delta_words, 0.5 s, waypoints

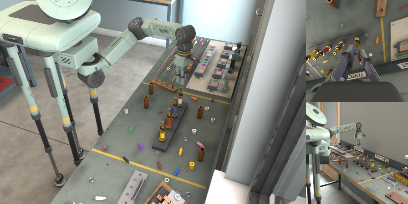R 146 798 1130, 1 100 0, 64 0 77, 17. Base. Camera 1854, 0 64 77, 100 0 0

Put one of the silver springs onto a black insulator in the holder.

R left 1 down 49 away 3 tipnear 4 tipright 5 close 5 B500500500
